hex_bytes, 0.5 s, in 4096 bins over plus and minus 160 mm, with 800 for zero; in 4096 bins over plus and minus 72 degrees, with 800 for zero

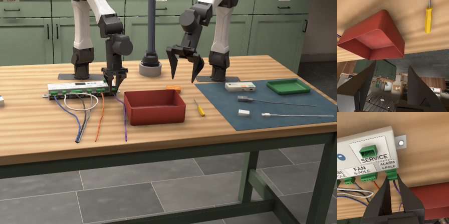R -168 725 1681, 9 97 -23, 95 -2 31, 19. L 94 627 1601, -24 76 -61, 93 -1 -37, 73. Camera 762, 3 43 90, 100 -6 0

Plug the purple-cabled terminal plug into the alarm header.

8377FD7EE804803803DFC80080080080080080005D
